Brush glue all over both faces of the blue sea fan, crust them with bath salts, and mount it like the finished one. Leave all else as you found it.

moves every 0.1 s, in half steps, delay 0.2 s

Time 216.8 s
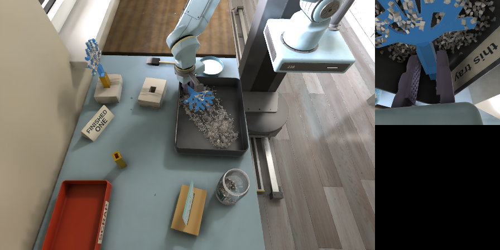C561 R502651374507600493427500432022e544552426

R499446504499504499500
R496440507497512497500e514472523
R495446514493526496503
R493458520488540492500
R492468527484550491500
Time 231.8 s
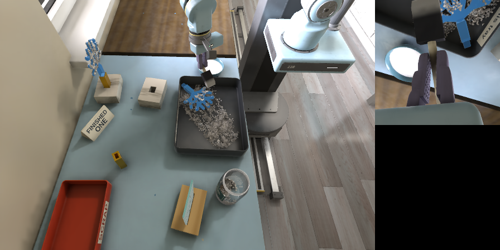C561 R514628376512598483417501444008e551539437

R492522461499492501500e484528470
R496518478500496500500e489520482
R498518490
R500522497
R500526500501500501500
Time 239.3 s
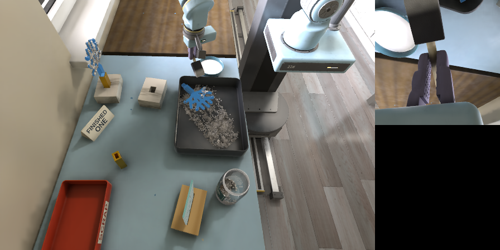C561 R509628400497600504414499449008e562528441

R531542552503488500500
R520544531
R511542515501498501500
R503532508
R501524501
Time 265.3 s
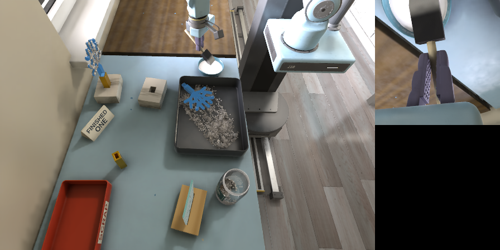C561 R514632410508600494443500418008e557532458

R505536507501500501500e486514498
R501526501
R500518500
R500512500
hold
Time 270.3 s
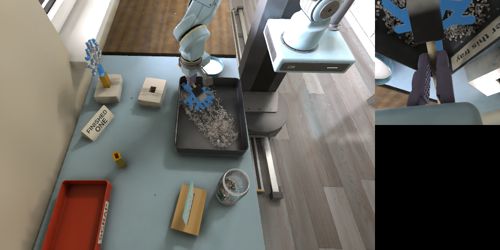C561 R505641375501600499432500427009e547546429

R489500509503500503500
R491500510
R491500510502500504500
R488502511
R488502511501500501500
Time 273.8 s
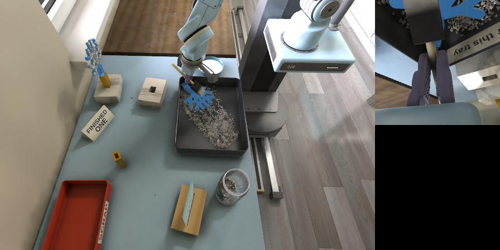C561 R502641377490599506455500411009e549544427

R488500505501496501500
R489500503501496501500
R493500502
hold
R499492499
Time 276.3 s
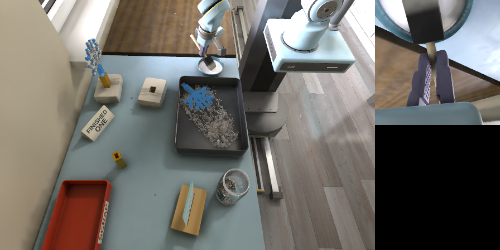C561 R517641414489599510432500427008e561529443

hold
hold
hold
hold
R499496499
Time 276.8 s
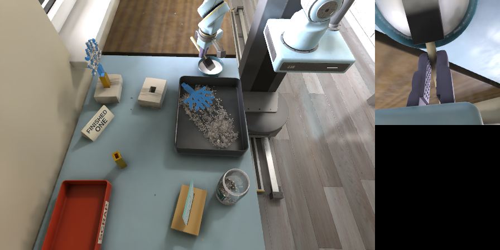C561 R517643414489599510432500427008e560529443

R499490499499500499500
R500480500
R499470499499500499500
R497460489497500497500e515488516
R496454475497502497500e513488509
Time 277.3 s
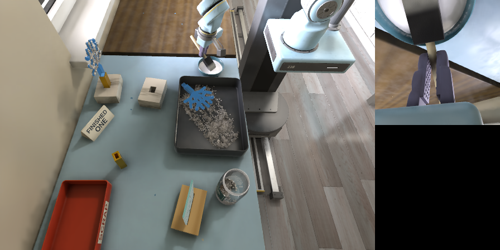C561 R516640414490599509432500427008e562527445

R495454455499504499500e511492491
R492460437500506500500e504498474
R490470418500508500500
R489482407500508500500
R488496399500508500500
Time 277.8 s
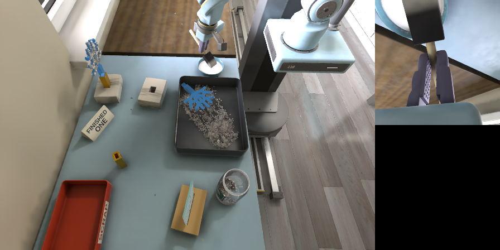C561 R515628402491599508429500429008e564526441

R488506399500508500500e474534439
R490514403500508500500e472540441
R492520410500508500500
R493526424500508500500
R492526442
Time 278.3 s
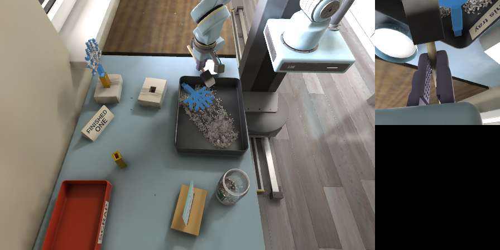C561 R513628378493599509425500434008e559533427

R495522463499502501500
R497518479499502501500
R498518493
R500520497
R500524500501500501500
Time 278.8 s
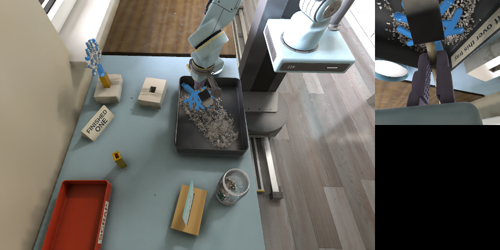C561 R511634364493599509422500438008e555541416

R501526501
R501520501501500501500
R499512501501500501500
R496506504503500503500
R492502509e495502506
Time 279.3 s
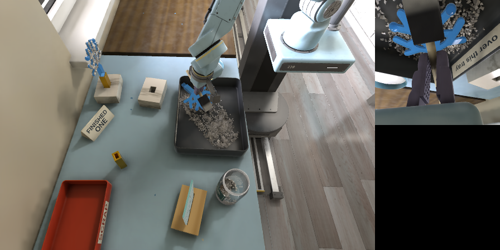C561 R511640364492599510422500438008e554544414

R492498512501500501500
R491500513501500501500
R492500512503500503500
R489500512
R489500512504500501500
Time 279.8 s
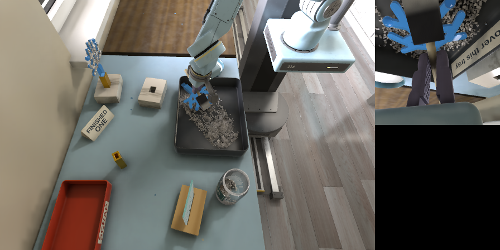C561 R510641366490599512422500438009e553544415

R492500512
R494500510501500501500
R491500513503500503500
R489500512
R491500510501500501500
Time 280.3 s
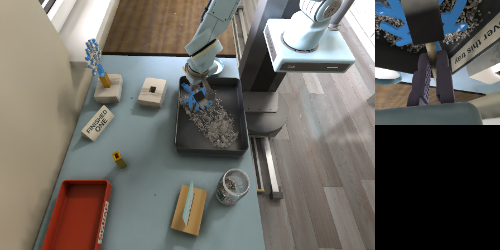C561 R507641369489598514422500438009e553544415

R491502510501500501500
R492500512503500503500
R491500513503500503500
R491500510
R491500510501500501500
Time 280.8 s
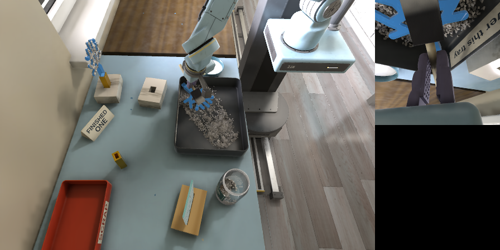C561 R504641373487598517422500438009e553544416

R492500512503500503500
R492500512503500503500
R491502510
R489502512503500503500
R491500513
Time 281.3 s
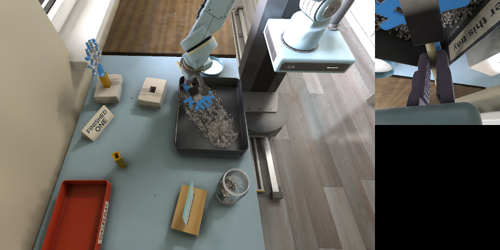C561 R502641375486597518422500438009e553544416

R492500512
R492500512501500501500
R491500510503500503500
R491500510
R493500507
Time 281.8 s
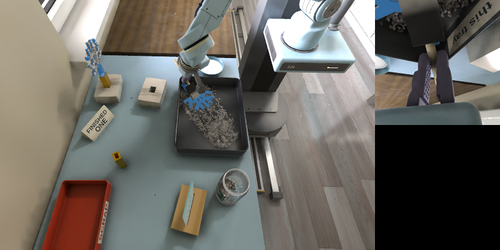C561 R500641379484597520422500438009e552544417

hold
R501494499
R503488497
R503486497e502496504
R501488499e500498506
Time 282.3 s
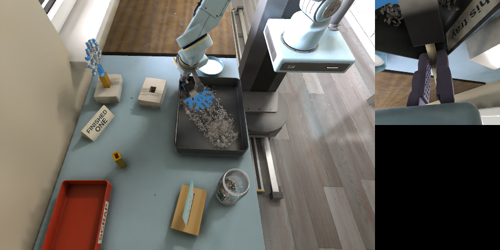C561 R499640380483596521422500438008e553543417

R500492500
hold
R501500499
hold
hold
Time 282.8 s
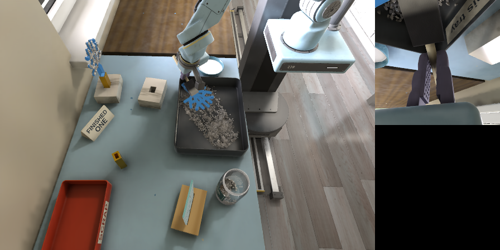C561 R499638379483596521422500438008e553543418

hold
R507500483501512499500
R512502465501522499500
R514508457501526501500
R515512462503526503500
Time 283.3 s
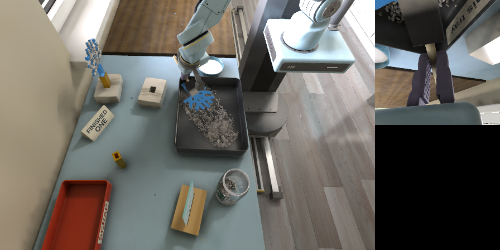C561 R500638378484596521419500441008e553543417

R510512477503516503500
R504512493
R498508506501502501500
R496502510501504501500
R495502514504504501500
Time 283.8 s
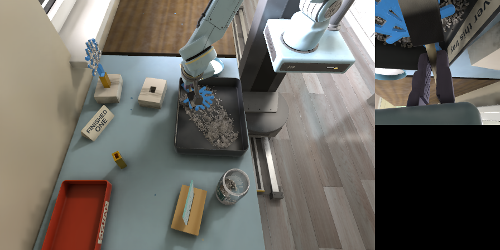C561 R503641371487596526411500455009e554547409

R494500516504504501500
R495500514503504503500
R495500514503504503500
R497500513503504500500
R497500513503504500500
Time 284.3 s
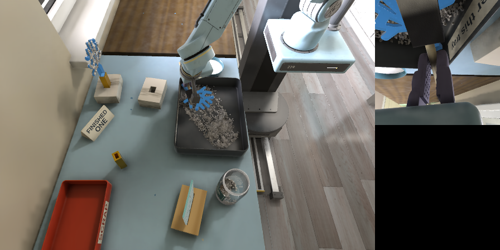C561 R501641374487595529409500459009e554547409

R497500516501506501500e495500509
R495500514501506501500
R495500514503504500500
R497500513503504500500
R497500513503504503500
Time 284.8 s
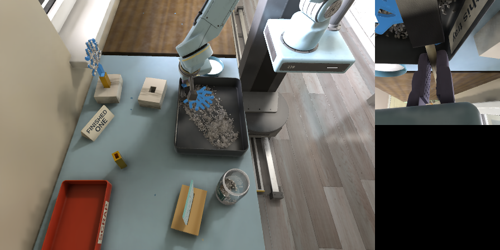C561 R500641378488594531407500463009e553547411

R497500513503504503500
hold
R497498503
R499494499
R500490497
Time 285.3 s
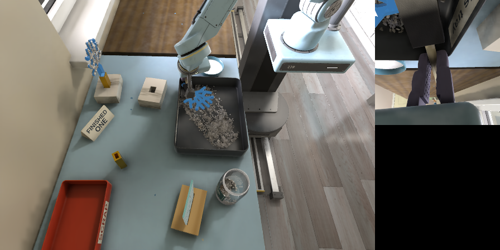C561 R499641381488593534406500466008e553547411

R503486497
R503486497
hold
hold
hold
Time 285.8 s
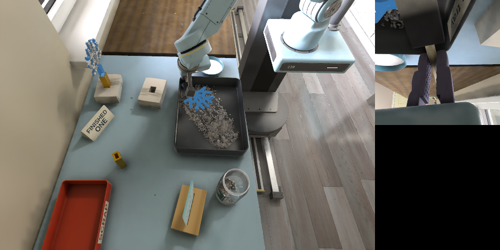C561 R500638380487593534406500466008e554546411

R504500496496492496500
R508500488488482492500
R514498481482470490500
R518498473477460487500
R520500475472460483500e482494553
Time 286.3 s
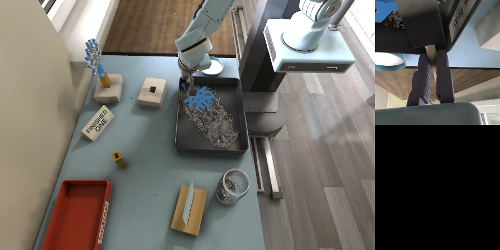C561 R500638379488595529408501460008e554545413

R516506479469466481500e472506561
R510512485466478475500e463522566
R507518493464490471500
R501514499464498468500
R501508499466500469500
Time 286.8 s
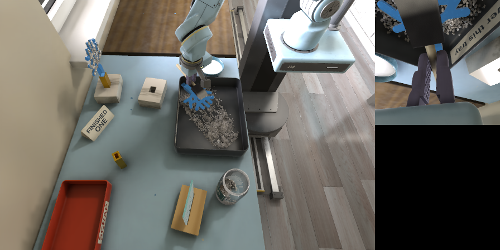C561 R505639373502600498426500433008e546547430

R501504499466500469500
R500502500467500471500
R500502500466500469500
R501502499467500471500e468566557
R500500500467500471500
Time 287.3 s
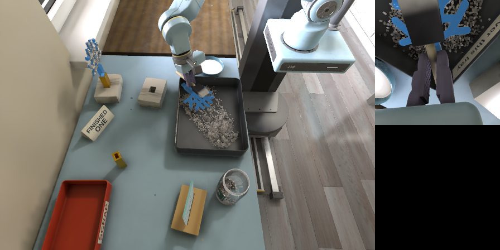C561 R505641373530590468427500432009e536560446

R500500500467500471500
R500502500474502475500
R501502501483500483500
R501500501496500496500
R500496500509500508500
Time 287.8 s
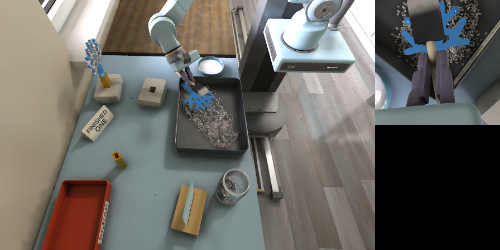C561 R505640372549568446426500432009e531575456

R501488499524500518500
R501482499533500526500
R500478500536500532500
R499478501534500531500e536426454
R499482501527500524500
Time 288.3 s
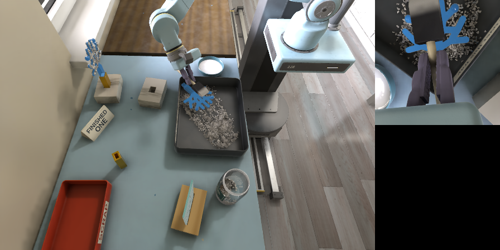C561 R505637372539582458427500432008e536560449

R499488501518500516500
R499494501510500509500
hold
R500500500
hold
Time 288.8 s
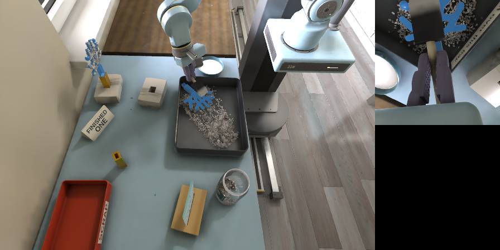C561 R505634373524594474426500432008e541552442

hold
hold
R501500501503500503500
R503498503506500505500
R506490508509500508500
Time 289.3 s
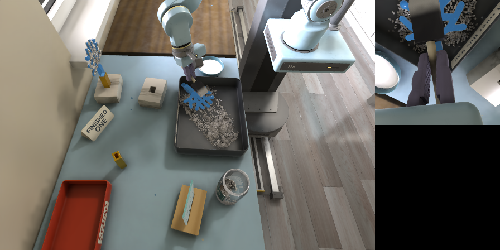C561 R505634373524594474426500432008e541551442

R508484521512500511500
R514478539513500512500
R519474557513500512500
R525476581510500509500e542448543
R527484596506500505500e540454560
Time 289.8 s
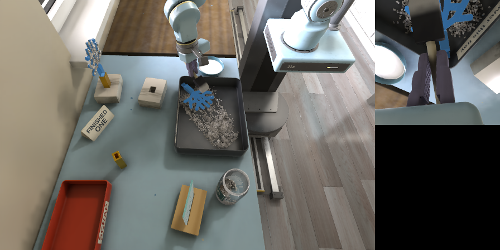C561 R508630379515598484426500432008e549541443

R527498605503500503500e538462563
R529512600e532472558
R525526586504500501500e520486547
R520536568
R513542546
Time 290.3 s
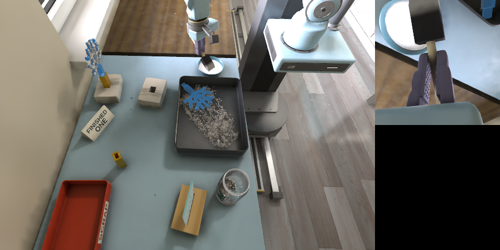C561 R515629405510599488426499432008e558532458

R507542528501500501500
R505538512
R502530504
R499522501
R500514500
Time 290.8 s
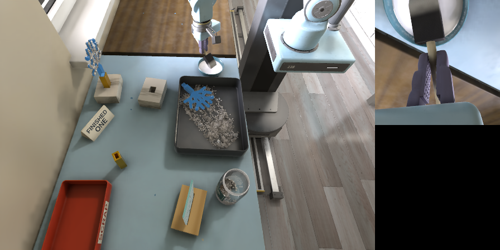C561 R517640414509599490427500432008e555534461

R500508500
R500504500
hold
hold
hold
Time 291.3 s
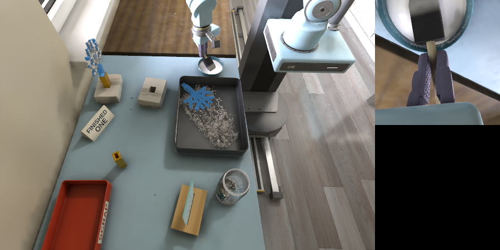C561 R517643414509599490427500432008e554535460

R500496500
R500488500
R500480500
R500472497500498500500
R498464487499494499500
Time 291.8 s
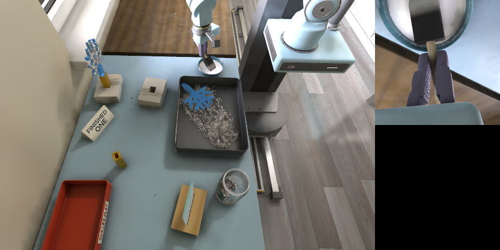C561 R517641414509599490427500432008e556534461

R496456475499490499500e510490498
R493458456500482500500e501496487
R491462441500474500500
R490472424500468500500
R491484411500462500500
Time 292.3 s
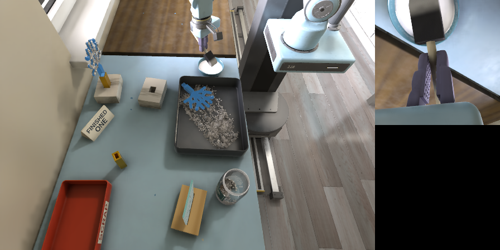C561 R517631409510599490433500426008e557532459

R490504408500462500500
R491518414500464500500e461542447
R493524430500470500500e465544455
R495526445500478500500
R498520463499486501500
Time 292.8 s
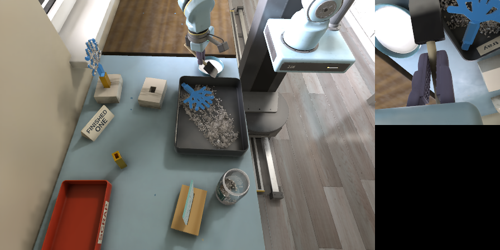C561 R514630384514599495463500407008e549541443

R499516480499492501500
R500518492500496500500
R500522497
R500526500500500503500
R501526501500500506500
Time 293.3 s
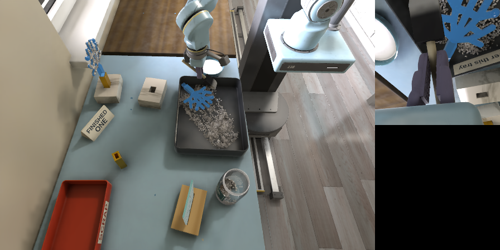C561 R514636377514599496473500404008e546546438

R500520500
R499510499500500503500
R493504499500496503500
R490502499503490503500
R486502498501488501500
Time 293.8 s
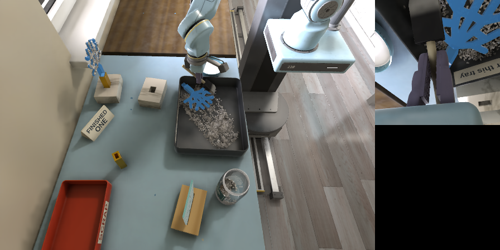C561 R513640377511599496473499404008e545547437

R484500497500488503500
R486500498500488503500
R486500498502488504500
R484500497502488504500
R487500497500488503500
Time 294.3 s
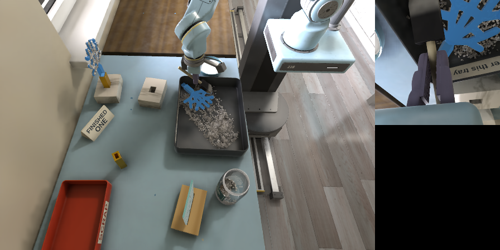C561 R510641376509600498483500401009e544548436

R487502497500488503500
R486502498500486503500e493510502
R487502497499486504500e493510502
R486500498499488504500
R487500497500488503500
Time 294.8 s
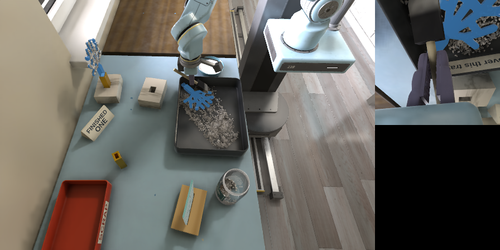C561 R506641375507600500497500400009e542551435

R487500497500488503500
R487500497500488503500
R486500498499488504500
R486502498499488504500
R489502498500488503500
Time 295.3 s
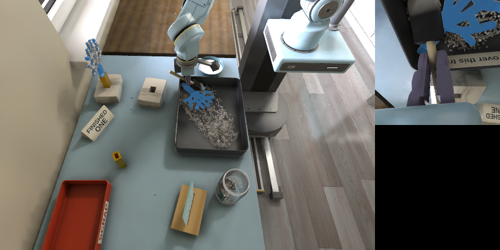C561 R502640375504600500508500400009e542552434

R487502497500488503500
R487500497500488503500
R493500499
hold
R501494501
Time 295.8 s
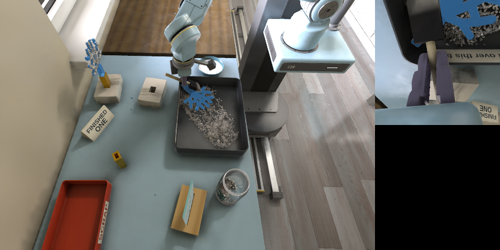C561 R499641374502600500519500402009e541554433

R503488500
R503486500
R503488500
hold
R501496501
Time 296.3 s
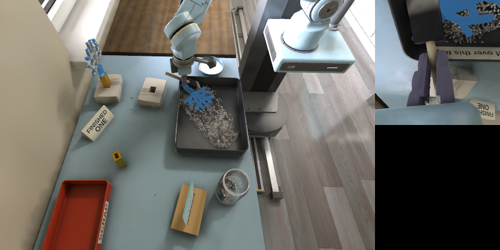C561 R500638374501600500519500402008e542552433

hold
hold
R500500497500514500500
R500502494500530500500e500502497
R500500492500548500500
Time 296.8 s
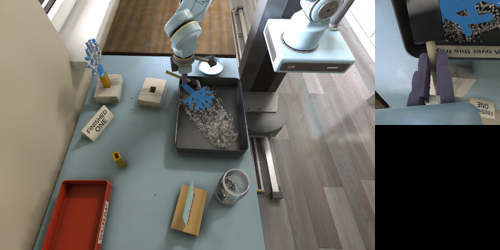C561 R500638374502600500518500402008e542552433

R499500489500562500500
R501500487500568500500
R499500489500568500500e506496484
R498500487500568500500e505498486
R501500487500568500500e506496481
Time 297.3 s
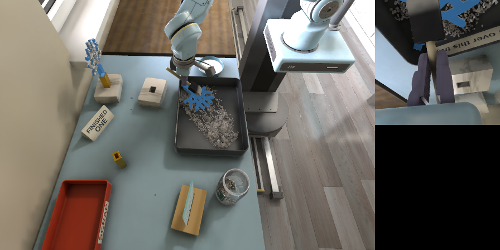C561 R500638371502600500466500406008e544551429

R501502487500570500500e509494481
R499502489500570500500e507496480
R497500489500568500500e507496480
R499500489501566501500e509496478
R500506492501554501500
